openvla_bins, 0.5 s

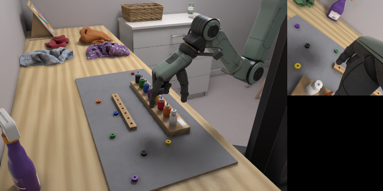R 81 18 785, -1 88 47, -94 15 -30, 68, tips 20 -4 149, 20 114 150, 7 53 90, -13 48 80. Camera 512, 0 -88 -48

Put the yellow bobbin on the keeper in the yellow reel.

126 168 101 126 134 128 85 128 142 120 129 115 116 128 128 128 128 128 128
